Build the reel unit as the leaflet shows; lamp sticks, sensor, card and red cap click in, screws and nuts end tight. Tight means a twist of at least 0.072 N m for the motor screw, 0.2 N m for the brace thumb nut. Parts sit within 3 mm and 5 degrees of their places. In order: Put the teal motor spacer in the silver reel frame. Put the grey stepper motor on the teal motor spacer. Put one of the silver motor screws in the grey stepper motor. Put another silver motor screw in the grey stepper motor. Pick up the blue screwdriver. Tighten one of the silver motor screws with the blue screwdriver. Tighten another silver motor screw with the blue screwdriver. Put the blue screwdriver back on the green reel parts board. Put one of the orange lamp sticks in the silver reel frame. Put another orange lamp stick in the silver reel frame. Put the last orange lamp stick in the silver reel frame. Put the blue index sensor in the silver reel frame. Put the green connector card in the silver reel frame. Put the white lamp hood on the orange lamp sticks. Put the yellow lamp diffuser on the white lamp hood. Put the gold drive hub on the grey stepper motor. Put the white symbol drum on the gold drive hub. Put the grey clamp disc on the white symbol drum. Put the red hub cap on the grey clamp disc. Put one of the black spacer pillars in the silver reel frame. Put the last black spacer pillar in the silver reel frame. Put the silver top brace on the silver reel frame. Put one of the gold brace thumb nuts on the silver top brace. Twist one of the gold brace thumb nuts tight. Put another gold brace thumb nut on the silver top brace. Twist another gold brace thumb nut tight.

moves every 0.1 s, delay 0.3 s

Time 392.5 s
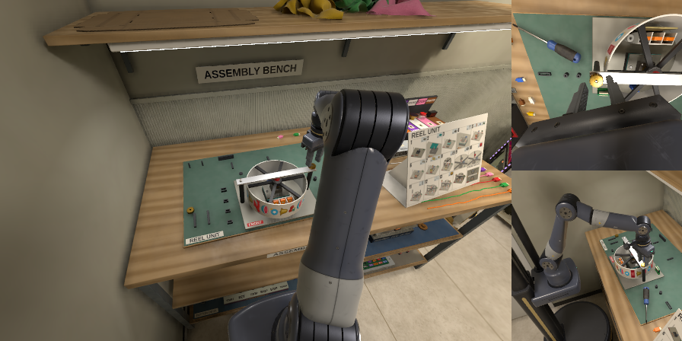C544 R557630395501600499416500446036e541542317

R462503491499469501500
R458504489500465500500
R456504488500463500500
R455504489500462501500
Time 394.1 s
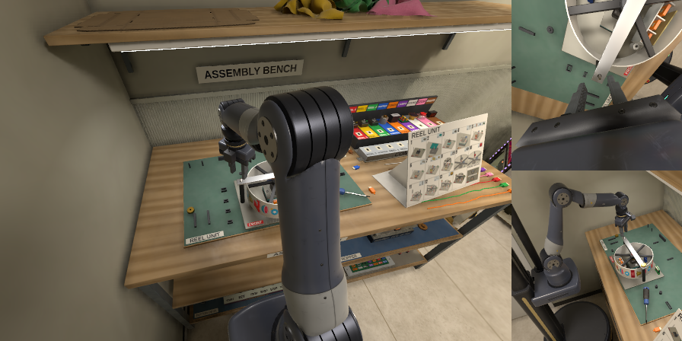C544 R487629379501600500586499448040e518537307

R456503489500462501500
R456504489500463501500
R457508489500464501500
R459513489500465500500
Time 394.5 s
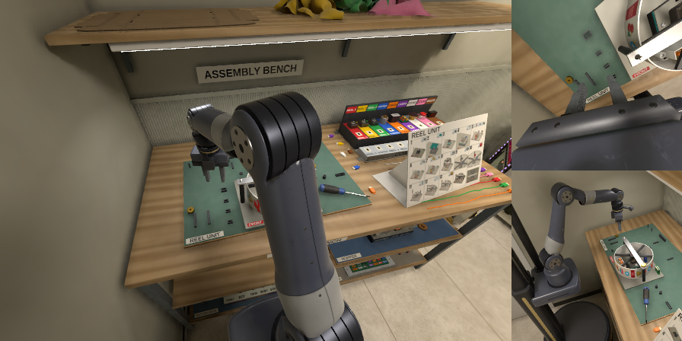C544 R470631374501600500600499495040e509539308

R466523491500470500500
R472533493500476501500
R483541495500484501500
R492545497500492501500
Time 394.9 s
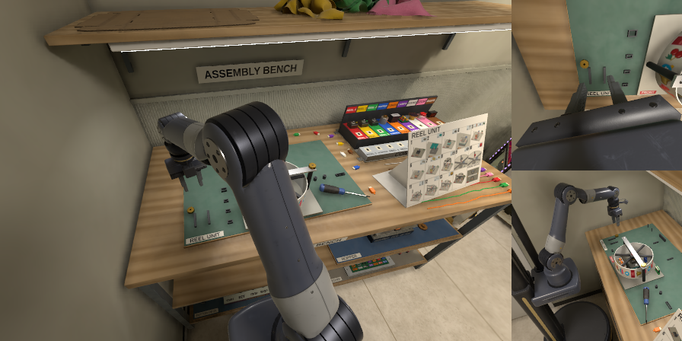C544 R449636370501600500585499553040e500544310

R498537499
R501525499
R502512499500500500500
hold
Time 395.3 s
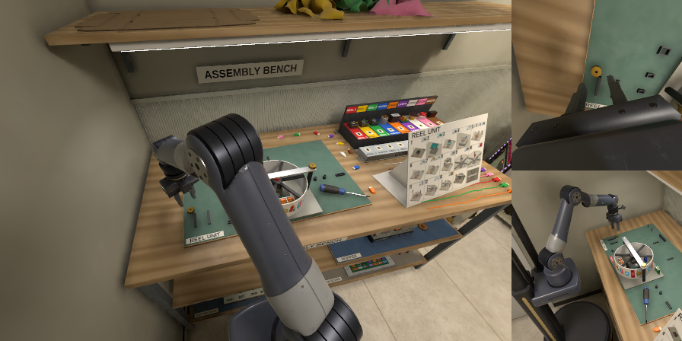C544 R442654368501600500572500569040e491551314

hold
hold
hold
hold
R502499500
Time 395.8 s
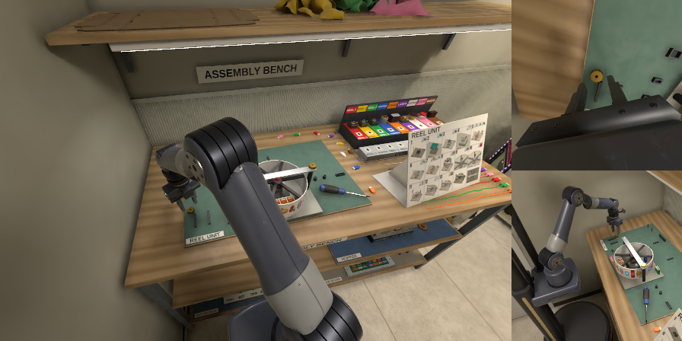C544 R442658368501600500572500569040e489554316

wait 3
R500506500
R500514501
R500518501501499500500
R501517500
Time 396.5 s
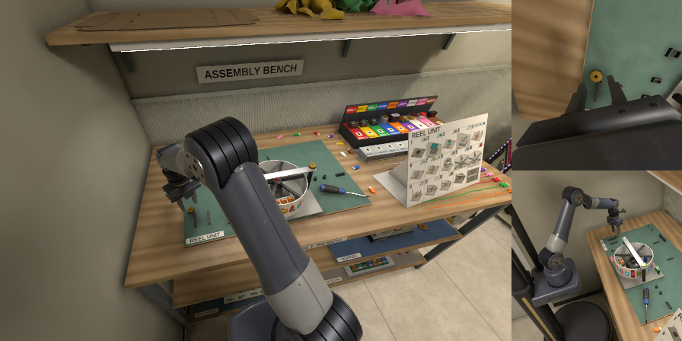C544 R442659368501600500572500569040e490554316

R501514500
R501509500
R501504500
hold
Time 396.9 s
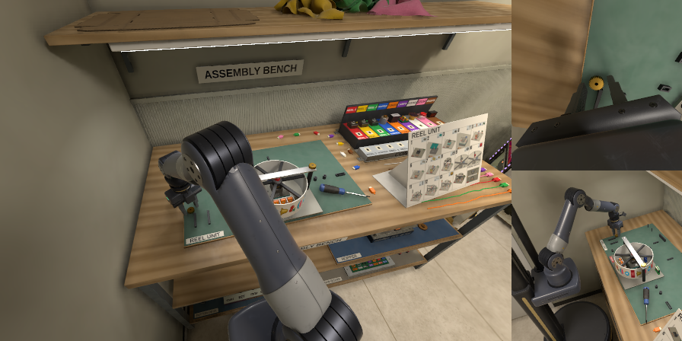C544 R442666368501600500572499570040e487557318

hold
R501499499500500501475
hold
hold
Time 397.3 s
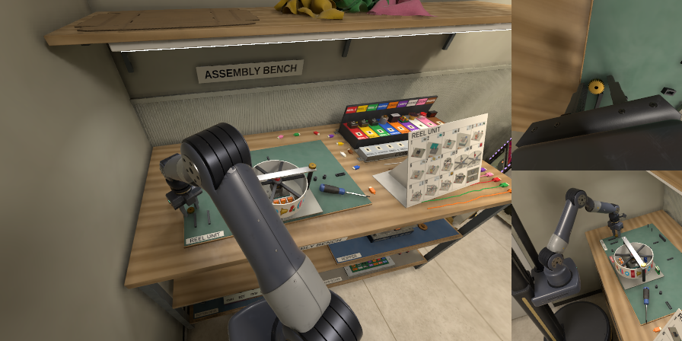C544 R442668369501600500572499570040e487558319

hold
hold
hold
hold
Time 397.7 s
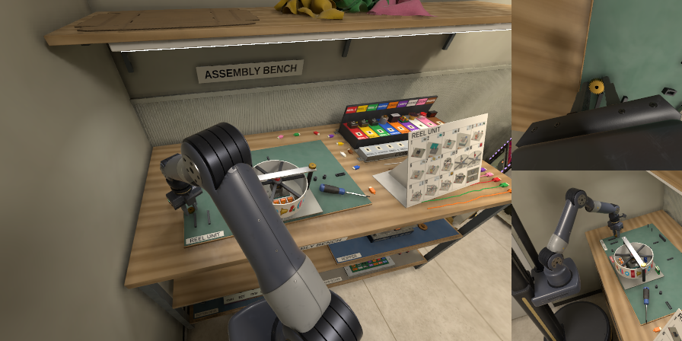C544 R442668369500600500572500570026e487558319

hold
R501488500
R502476500500499500500
R506467500500494500500
R511466501500488500500
R516473503500481500500
R520479504500475500500
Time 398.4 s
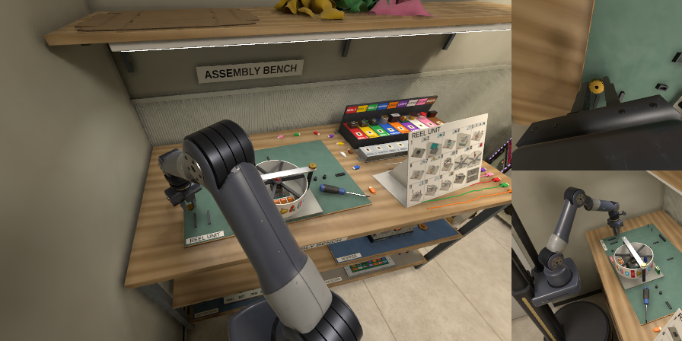C544 R442662369500600500570500571026e488556318

R525482504500470499500
R527483504500467499500
R529482505500464500500
R529481505500463500500
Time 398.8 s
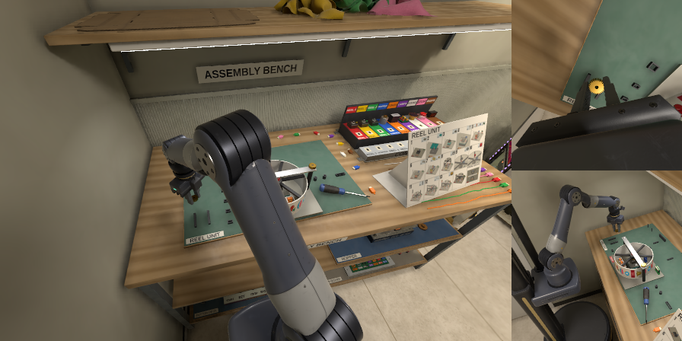C544 R449651370500600500545500589026e494549314

R529481505500462500500
R529481505500462500500
R529481506500463500500
R529481505500463499500
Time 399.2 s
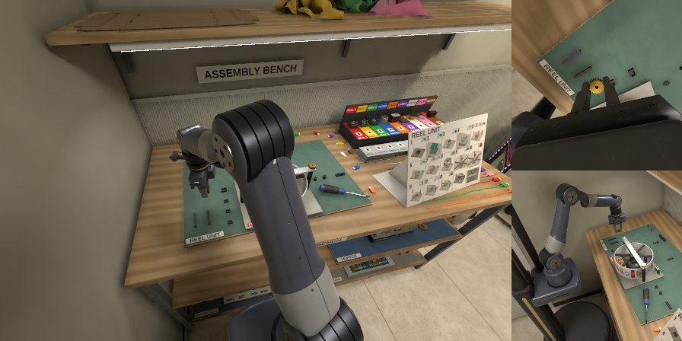C544 R461644372500600500494500600026e502544312

R529482505500463499500
R529481505500462500500
R528482505500464500500
R527483505500466500500
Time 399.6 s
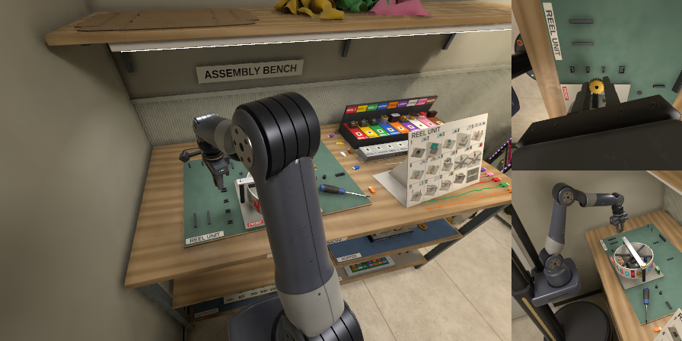C544 R471637374500600500448500585026e509540309

R523485504500470500500
R521486504500473500500
R516491503500479500500
R513496502500483500500
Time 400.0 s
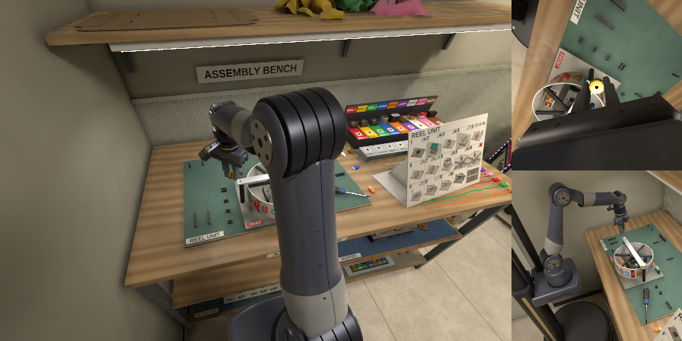C544 R484628377500600500409500541026e516537306

R508507501500490500500
R504515500
R501512499501499500500
hold
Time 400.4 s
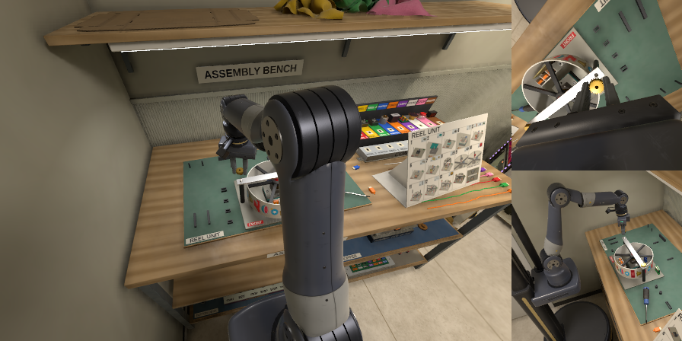C544 R490626378500600500401500515026e519536305

hold
hold
hold
hold
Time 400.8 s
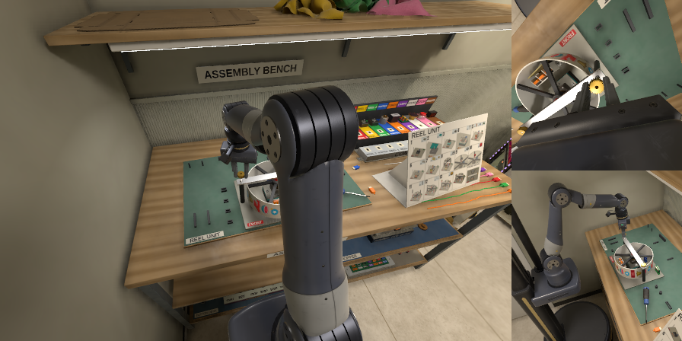C544 R491630378500600500401500511026e519536306

hold
R500500500
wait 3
R501502499
R500505499
R500507499
R501506499
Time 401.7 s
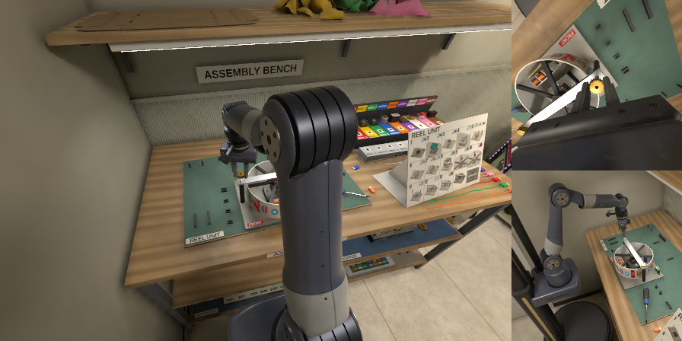C544 R491630378500600500401500511026e519537306

hold
hold
hold
R501501499499500500500
